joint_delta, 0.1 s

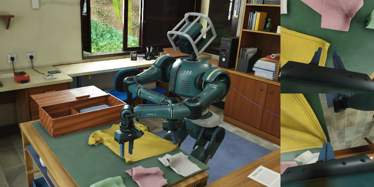R joints 80 -7 -98 97 73 -67 17, 295 186 42, 2 32 -95, -100 1 -2, 2. L joints 83 22 -88 59 85 -86 -54, 595 165 61, 0 -1 -100, 100 0 0, 36. Torso joints 344. Base. Camera 1245 1151 764, -56 -76 -32, -81 58 3

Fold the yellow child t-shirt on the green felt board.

R500500500500500501500499 L481494496493487517500500
